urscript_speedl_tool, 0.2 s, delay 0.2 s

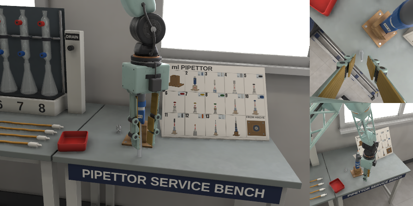R -18 361 804, 1 100 1, 83 -1 56, 42. Base. Camera 430, 1 29 96, 100 -5 0

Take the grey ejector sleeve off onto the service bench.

speedl(in_tool([0.042, 0.046, -0.220, 0.00, -0.02, 0.31]), a=5)
rq_move(177)
set_base([0.000, 0.000, 0.00])
